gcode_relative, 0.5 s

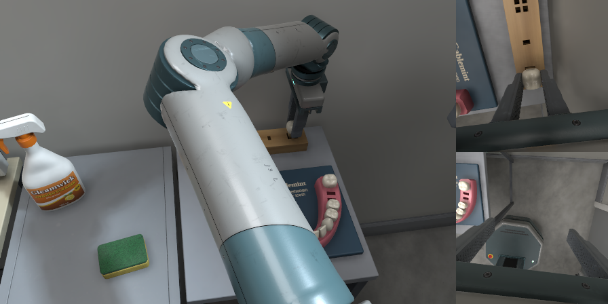R 536 -100 1024, 0 0 -100, 0 -100 0, 128. L 723 187 807, 7 0 -100, 99 11 7, 31. Camera 91 368 1506, 62 -2 -78, -3 -100 0

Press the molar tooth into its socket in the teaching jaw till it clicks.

T2 G91 G1 X-16.4 Y-4.9 Z43.7 A0.3 B-0.2 C17.8 S28.7
